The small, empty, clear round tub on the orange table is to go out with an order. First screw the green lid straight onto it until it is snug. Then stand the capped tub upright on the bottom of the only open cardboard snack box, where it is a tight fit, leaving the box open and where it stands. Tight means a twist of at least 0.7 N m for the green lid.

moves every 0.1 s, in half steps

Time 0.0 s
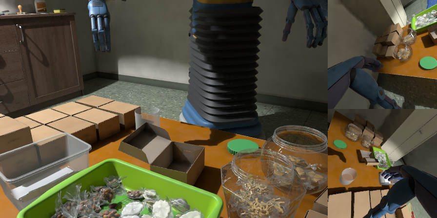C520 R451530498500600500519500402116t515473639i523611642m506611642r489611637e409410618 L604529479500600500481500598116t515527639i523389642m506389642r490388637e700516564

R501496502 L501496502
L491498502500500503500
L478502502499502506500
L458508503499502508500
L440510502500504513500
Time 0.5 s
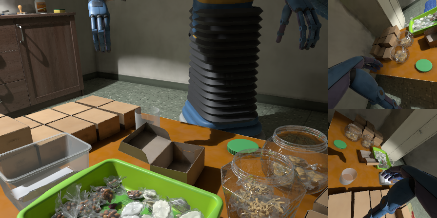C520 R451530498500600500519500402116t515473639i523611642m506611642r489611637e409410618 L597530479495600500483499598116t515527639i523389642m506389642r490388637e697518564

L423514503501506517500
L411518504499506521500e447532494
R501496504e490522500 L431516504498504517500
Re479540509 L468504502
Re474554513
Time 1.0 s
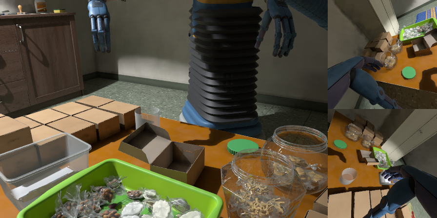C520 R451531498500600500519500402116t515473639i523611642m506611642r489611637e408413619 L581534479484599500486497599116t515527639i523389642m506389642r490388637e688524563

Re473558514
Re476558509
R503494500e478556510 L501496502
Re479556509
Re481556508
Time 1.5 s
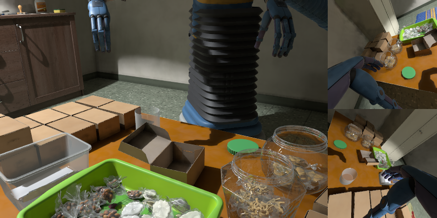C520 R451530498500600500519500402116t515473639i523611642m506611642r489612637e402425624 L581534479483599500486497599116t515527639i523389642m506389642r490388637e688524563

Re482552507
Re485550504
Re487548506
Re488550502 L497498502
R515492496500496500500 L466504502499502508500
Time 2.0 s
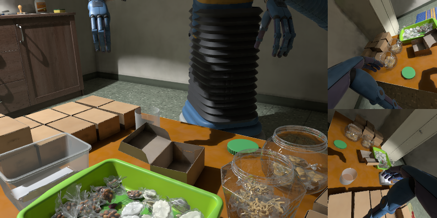C520 R451530498500600500519500402116t515473639i523611642m506611642r489612637e399435627 L580534479483599500486498599116t515527639i523389642m506389642r490388637e687524563

R530486489500492500500 L428516503499506518500
R549484478501488502500 L408528504500508523500
R567478469500482503500 L406526501499508524500e441538503
R579474465498478501500 L410524503499506524500e447534507
R587474464500476500500 L416522503499506524500e448536511
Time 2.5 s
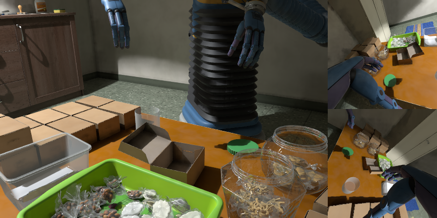C520 R467526491499600500534501406116t515473639i523611642m506611642r489612637e397453619 L556541479463593502494495600116t515527639i523389642m506389642r490388637e674533564

R588476463500476500500 L418524504500506526500e447540514
R588482460501474502500 L421526504500506526500e448540516
R590482459501472502500e553656406 L418528504498508527500e448542518
R597482455500470503500e564624400 L414530502498508530500e443542522
R602486454500468503500 L411534504498508532500e442546526
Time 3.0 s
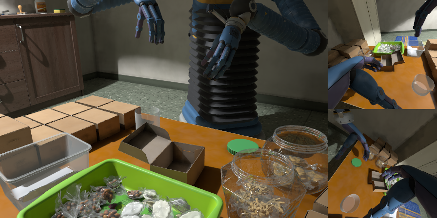C520 R491522479498600501556502417116t515473639i523611642m506611642r489612637e407494597 L532549480442582506502495600116t515527639i523389642m506389642r490388637e661543568

R605492455501464502500 L411538504499508534500e441544529
R602498454500464500500 L414540505500510536500e462522513
R600502456498464501500 L416540503499510537500e482494494
R599510457500462503500e592560413 L424542504499508537500e487488490
R594518458500460503500e593554421 L431544504499508537500e484488490
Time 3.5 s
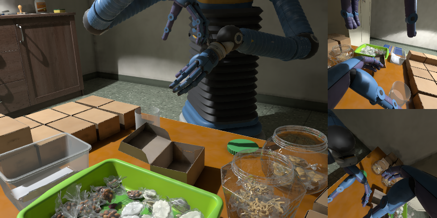C520 R515523468496600501579504438116t515473639i523611642m506611642r489612637e429512571 L510559481423562511512497599116t515527639i523389642m506389642r490388637e653546570

R590526462500460500500 L435544506499510537500e483480483
R582530465500462500500 L443544505499510537500e473486486
R570532469501466502500 L453538505499510534500e468486489
R554528478500472503500 L470530504500506526500e476478483
R539522484498478501500 L483520498499504518500e482478484
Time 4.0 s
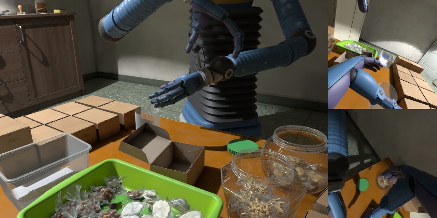C520 R535533458494600501595506469116t515473639i523611642m506611642r489612637e448519556 L495569482409536519521503598116t515527639i523389642m506389642r490388637e648542566

R534524488500480500500 L487518500501504514500e473502501
R537530486500478500500 L484518503500502513500e458530524
R546544481498470501500 L481520505500502513500e442554546
R549560478500464503500 L481522508500502510500e438556550
R549572478501462502500 L485522507e452538533
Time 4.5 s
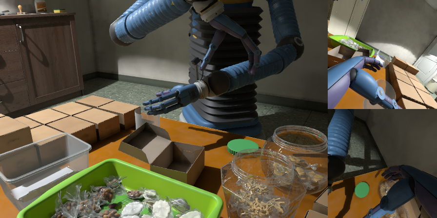C520 R545544454494600499599506492116t515473639i523611642m506611642r489612637e460522550 L490575482406526521523504597116t515527639i523389642m506389642r490388637e639549572

R545576482501462502500 L491512505e470516517
R540582486500462503500 Le482506507
R533588487500466503500
R525596490501474502500
R521600494500484500500
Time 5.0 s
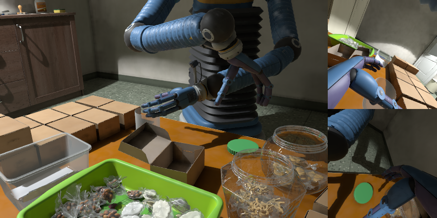C520 R555570449493600499597507525116t515473639i523611642m506611642r489612637e475528544 L489577482406526521523504597116t515527639i523389642m506389642r490388637e637550573

R516594495
R509584498
R506568501 L500494503498500501500
R503552500
R503534500
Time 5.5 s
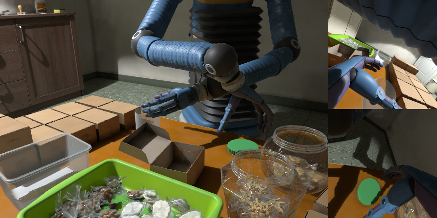C520 R557590448493600499596507526116t515473639i523611642m506611642r489612637e481535546 L489577482406526521523505597116t515527639i523389642m506389642r490388637e636551574

R501518502
R501506502
hold
hold
R500494503
hold
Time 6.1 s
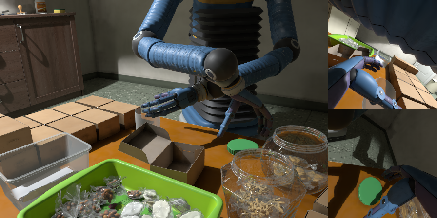C520 R557592448493600498596507526116t515473639i523611642m506611642r489612637e482536547 L489577482406526521523505597116t515527639i523389642m506389642r490388637e636551574

hold
L502492503
L502490503e499494496
L502490503e498494494
Le493500501
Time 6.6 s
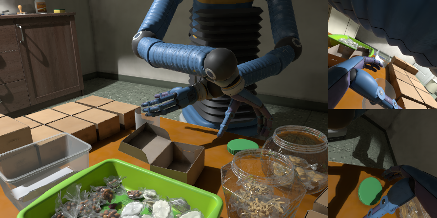C520 R557592449493600498596507526116t515473639i523611642m506611642r489612637e482536547 L489576483406526521523505597116t515527639i523389642m506389642r490388637e637550572

hold
hold
R500502503498498501500 L497508502
R498510504 L493526503e467514516
R498520504 L486542508e458514518
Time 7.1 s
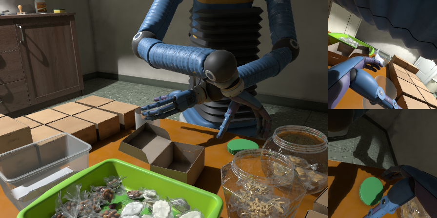C520 R557594449492600498596508527116t515473639i523611642m506611642r489612637e482536547 L488581483406526521523505597116t515527639i523389642m506389642r490388637e635551574

R500524503 L483548508e452514520
R502528503 L482552509e445516524
R501528502 L484552505e445512521
R501524502 L487546506e447506517
R500520503 L491538505e454502513
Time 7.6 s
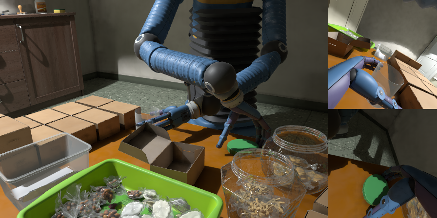C520 R557602449492600498596508527116t515473639i523611642m506611642r489612637e484538548 L483595484406525521523505597116t515527639i523389642m506389642r490388637e624554578

R500510503 L495524504
R501506502 L497514502
L497504502
hold
L503496500
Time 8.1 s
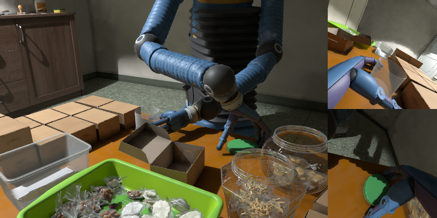C520 R557603449493600498596507527116t515473639i523611642m506611641r489612637e484539548 L482599485406526521523505597116t515527639i523389642m506389642r490388637e620555580

hold
hold
Rm499501501
hold
L503494500
Rm499501502
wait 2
Rm499502501
Rt501507502i500495500m500501499r500489501
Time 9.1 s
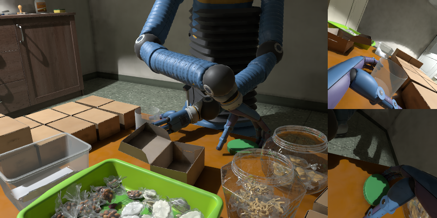C520 R557603449494600498596506527116t515473639i523611642m506610642r489612637e484539548 L482599484406526521523505597116t515527639i523389642m506389642r490388637e620555580

Rt501504500
Rt501504501i500495500m500501500r500490501
Rt501507503i500501500r500494499
Rt502520506
Rt503525506i500497500m500499501r500497499
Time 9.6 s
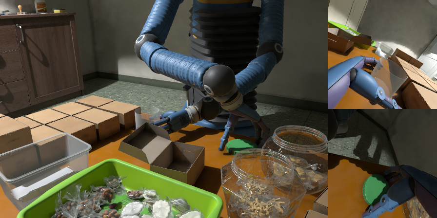C520 R557603449494600498596507527108t517486643i523607642m506610641r490597638e484539548 L482599484406526521523505597116t515527639i523389642m506389642r490388637e620555580

Rt503529504m499488501r500499500
Rt503523502
Rt503525501i500497500r500498500
Rt502526500i500493501r500495500
Rt501524500i500490502r501492500
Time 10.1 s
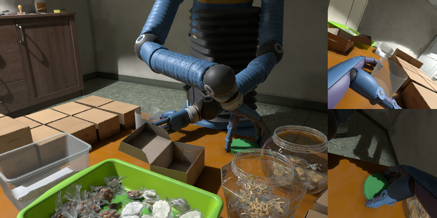C520 R557603449493600498596507527087t521505647i523607641m506606641r489599637e484539548 L482599484406526521523505597116t515527639i523389642m506389642r490388637e620555580

Rt500523500i499486502r501489500
Rm500492501r502486500
Rt499523500i499486502 Lt501494502i501510502m500514501r500513502
Lt500496501i502515503r499514502
Lt500496501i505515502m501512501r497514502
Lt500496502i504515501m501514499r496514500
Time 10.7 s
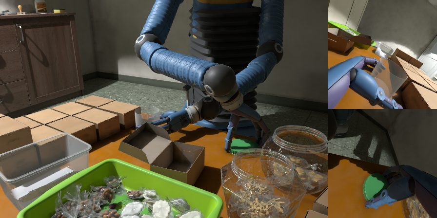C520 R557603449493600498596507527087t521503647i523605642m506605642r489597637e484539548 L482599484406526521523505597102t516522640i527405645m507404643r487404640e620555580

Lt502484505i502515500m499514499r496514500
Lt503474506i498514500m497514498r498514499
Lt504472505i497514499m498514497r500514498
Lt503473504i496514499m498514497r500514498
Lr500514498
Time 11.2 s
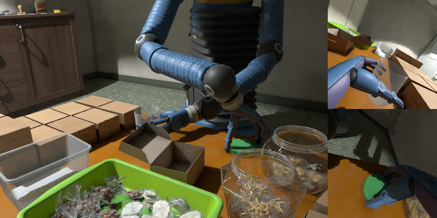C520 R557603449493600498596507527087t521503647i523605642m506605642r489597637e484539548 L482598484406526521523505597087t521515643i526413645m504413642r483414639e620555580

Lt498469505i497514499m499513497r500513498
Lt496477505i499512499
L501500502502500499500t495477505i499513499
Lt494477506
hold
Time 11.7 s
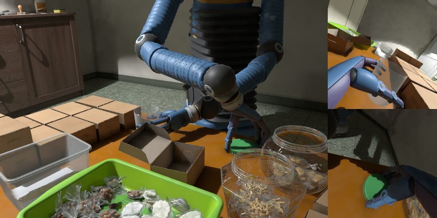C520 R557603449493600498596507527087t521503647i523605642m506605642r489597637e484539548 L482598484406526521523506597086t521514643i525412645m502413642r482414639e620554580

R498494501 L503494500e497492493
R498478501 L503482500e507486484
R498454501 L503462500e520482477
R498426501i500497500m500493500r500499500 L504440502e530474471
R495408504i500496500m500492500 L510426497e538464462
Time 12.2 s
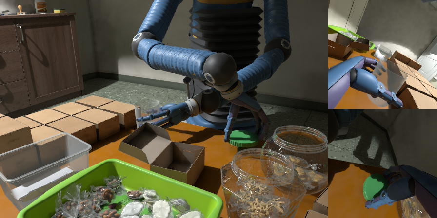C520 R556593449492600497596508527087t521504647i523606642m506605642r489598637e482537547 L483590484406526521523505597085t519514643i524413645m502414642r481415639e627551575

R493396503500496500500i499494500m500491500r500498500 L517418489e540456458
R488392502501494502500i499490501m500489500r501494500 L525420483498502501500e539456459
R483392501501494502500t500523500i499487501r501491500 L534424475496502501500
R477394503500494500500i499486502r501488500e479458483 L545436467496502501500
R470394504500494500500 L554446459494502502500
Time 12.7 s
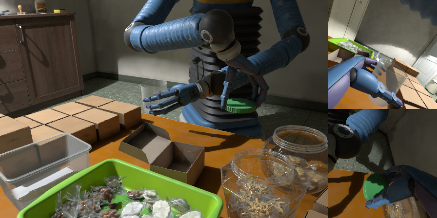C520 R551566449492600497594509532086t520503647i523605642m505604642r489597637e475527544 L491572477406526521524507597085t519514643i524413645m502414642r481415639e640539564

R460396501500492500500 L562464453
R454404503503490500500i500497501m500491500r501499500 L565480450496502501500e512502498
R438414503501490502500i500496501 L568492448494500502500e504506502
R424428504501488502500i500494501r502498501 L565500450494500502500
R414454508501488502500i500491501r502495501 L564506452
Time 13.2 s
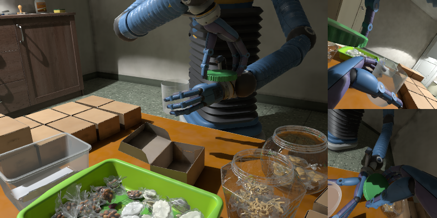C520 R535544450492600496591509541087t520504647i523606642m505605642r490599638e466516543 L508569463406526521524512596085t519514643i524413645m502414642r481415639e646538563

R415492506501488502500i500488501m500489500r502492501 L559510455497502502500
R427520505501488502500i500486501r501490500 L551514462
R447530504500490500500 L540512470498500501500
R465528505500494500500 L531506478497498500500
R480520503500496500500 L522502485
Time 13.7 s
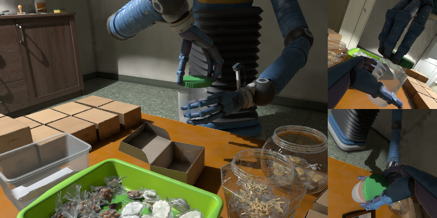C520 R520550450493600496587509548086t520503647i524604642m505603642r490597638e459516547 L520573454406526520525514596085t519514643i524413645m502414642r481415639e644539564

R491512502 L512500493
hold
hold
hold
R500496503
hold
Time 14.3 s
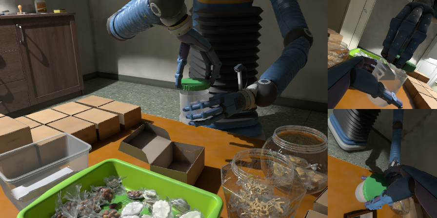C520 R519551450493600496587509549086t520502647i524604642m505603642r490597638e458517548 L520574453405526520524514596085t519514643i524413645m502414642r481415639e643539564

hold
R502492503
hold
hold
hold
R500496503
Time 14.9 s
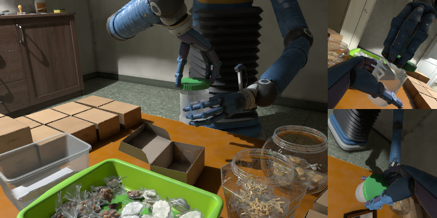C520 R519551451493600496587509549086t520502647i524604642m505603642r490597638e458516548 L521574453405526520524514596085t519514643i524413645m502414642r481415639e644539564

R501500504
R502504503
R504506502502500499500
R504506502
R502506503500500497500
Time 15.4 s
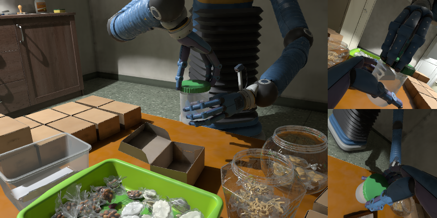C520 R520553451493600497587507549086t520502647i524604642m505603642r490597638e459517548 L521574453405526520524514596085t519514643i524413645m502414642r481415639e643539564

R502506503
R500506503
R501508502
R501508502
R501508502
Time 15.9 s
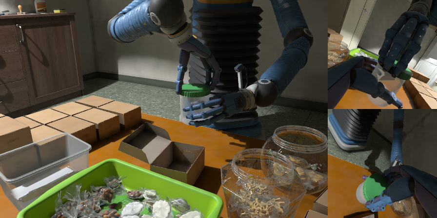C520 R520556451494600497587507549086t520502647i524604642m505603642r490597638e459519549 L521574453405526520524514596085t519514643i524413645m502414642r481415639e643539564

R501506502
R501504502
hold
hold
R501496504500516500500e493500503 L501494502500494500500
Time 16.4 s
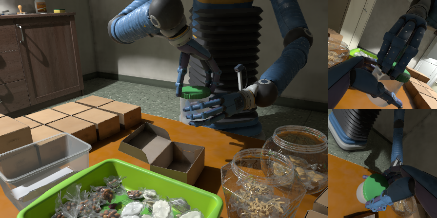C520 R520558451494600497587507548086t520502647i524604642m505603642r490597638e459519549 L520574453405526520524514596086t519514643i524413645m502414642r481415639e643540564

R499496506501532502500 L501494504500488500500
R498496507500550503500 L501494504498480501500
R498496507498566501500i499499500r500499500 L501494504497472500500
R498498510500578500500i498498501r499499500 L502496506500468500500
R498496510500582500500i497497501r499498500 L502494506500466500500
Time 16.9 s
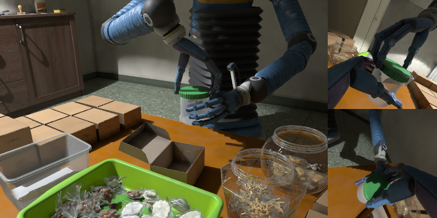C520 R519558453493600501600508495087t519504647i523606642m505605641r489599637e450522557 L521574453403525498502515599086t518514643i524413645m502414642r481415639e650545568

R500496510500584500500t501523500i497493502m500488500r500494500 L501494507500464500500
R502498512500586500500i498489502r501491500 L499494506500464500500e506512511
R503498510500586500500i500487502r502489500 L499494506500464500500
R505500509498584501500 L499496506499466498500
R505498509500584503500 L499496506499466498500e480514511
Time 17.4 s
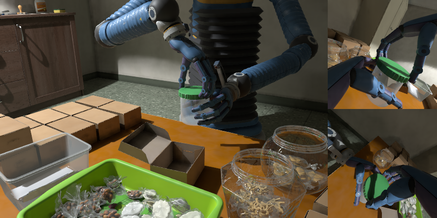C520 R520558455496600506568507427086t520503647i523605642m505604641r489597637e441525568 L521574452409526468471515595086t519514643i524413645m502414642r481415639e653548571

R505498509501586502500 L499494506499464498500e475506504
R506498508501586502500 L499494506499464498500e473498498
R508498507501584502500 L498494504500464500500e468494495
R509498505501584502500 L498496504500464500500e463492492
R509498505502586503500 L498496504499466498500e457490488
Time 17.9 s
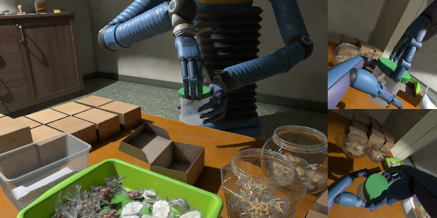C520 R522558456503600508497508400086t520503647i523605642m505603642r489597637e443530569 L521574452424526441442515580086t519514643i524413645m502414642r481415639e648548571

R511498504502586503500 L497496502499466498500e452486488
R510496502501584504500 L497494502498466501500e444484488
R508498501501578504500 L497494502500466500500
R508498501502570503500 L497494502500470500500
R508498501502558503500 L497496502500476500500e447504507
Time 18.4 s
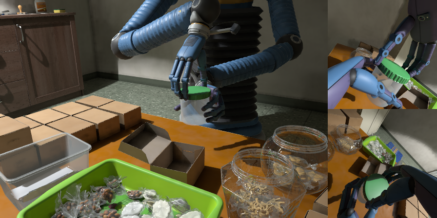C520 R524558456507600506434509426086t521502647i523605642m505603642r489597637e458538562 L521574452443526422422515561086t518514643i524413645m502414642r481415639e637547570

R506498501502544503500 L498496501499482498500
R503496500501524502500 L498494501499490498500
L500494500500496500500
hold
hold
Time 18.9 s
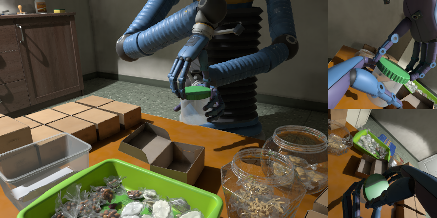C520 R524558455507600505424509436086t521502647i523604642m505603642r489597637e463540560 L521573451449525418419516556086t518514643i524413645m502414642r481415639e632547571

R502498503501510502500
R504496502501522502500
R504496502500528500500e528504488
R504496499500532500500e513486482
R504496499500532500500e481442467
